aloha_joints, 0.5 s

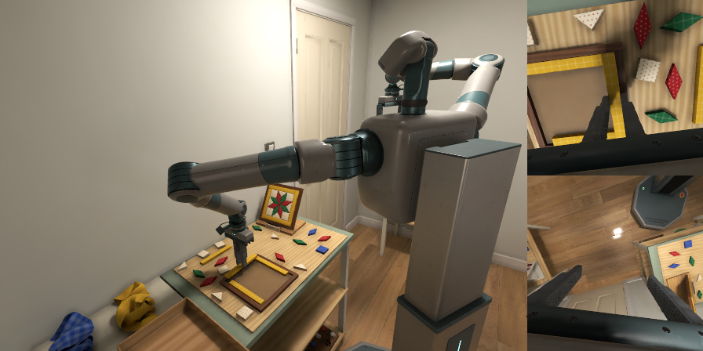R joints -26 122 39 110 120 -88 37, 489 -409 532, 0 0 -100, 0 100 0, 128. L joints 81 70 -123 112 68 -54 -14, 430 452 63, -1 0 -100, 90 44 0, 22. Torso joints 841. Base. Camera -470 687 763, 88 -36 -32, -39 -92 -6
[1.408, 1.227, -2.138, 1.959, 1.189, -0.946, -0.239, 0.17, -0.448, 2.135, 0.677, 1.921, 2.095, -1.536, 0.650, 1.00, 0.841, 0.000, 0.000, 0.000]

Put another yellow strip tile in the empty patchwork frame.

[1.390, 1.227, -2.142, 1.946, 1.172, -0.921, -0.256, 0.00, -0.447, 2.134, 0.677, 1.922, 2.094, -1.536, 0.651, 1.00, 0.841, 0.000, 0.000, 0.000]
